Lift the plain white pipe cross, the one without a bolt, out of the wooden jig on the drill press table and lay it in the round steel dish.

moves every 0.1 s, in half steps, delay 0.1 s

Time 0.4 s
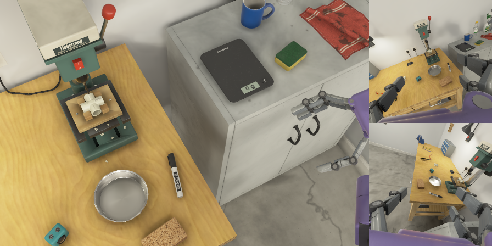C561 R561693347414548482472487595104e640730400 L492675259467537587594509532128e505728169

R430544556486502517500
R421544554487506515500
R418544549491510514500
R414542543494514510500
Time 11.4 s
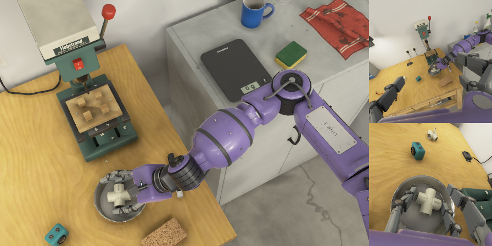C561 R450768344423564501481476595073e564720394 L492675260467537587594509532128e505728169

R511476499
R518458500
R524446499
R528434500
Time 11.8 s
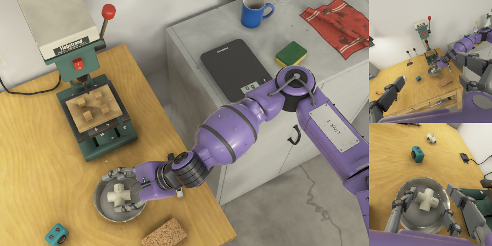C561 R453761344423564501481476595073e566717395 L492675260467536587594509532128e505728169

R531424500e522456508
R531420500e525452508
R530426499
R526440501
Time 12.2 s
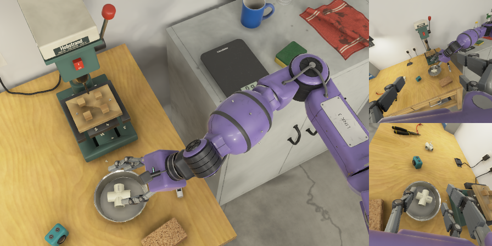C561 R460745344423564501481476595073e572708397 L492675259467536587594509532128e505728169

R518460500
R508476499
hold
R499498502
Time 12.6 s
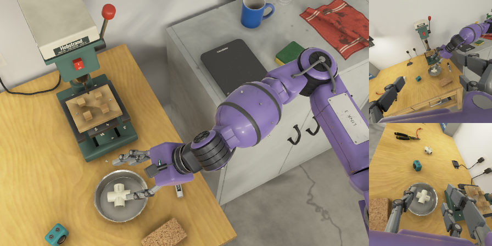C561 R464737344423564501481476595073e575703398 L492675260467536587594509532128e505728169

hold
R500500500
hold
hold
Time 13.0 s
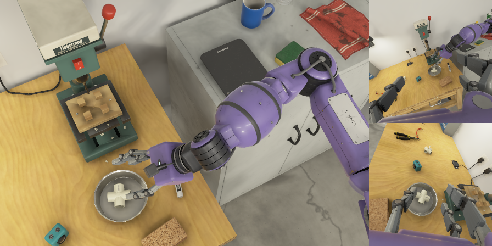C561 R464737344423564501481476595073e575703398 L492675260467537587594509532128e505728169

hold
hold
hold
hold
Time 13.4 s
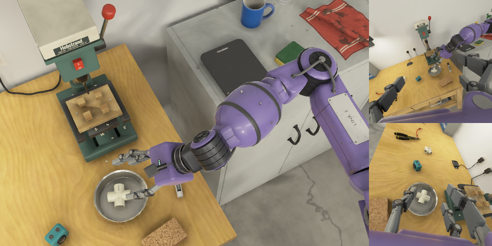C561 R464737344423564501481476595073e575703398 L492675260467537587594509532128e505728169

hold
hold
hold
hold
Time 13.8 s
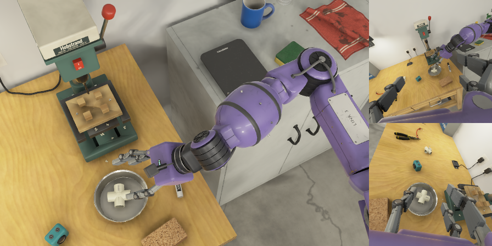C561 R464737344423564501481476595073e575703398 L492675260467537587594509532128e505728169

done
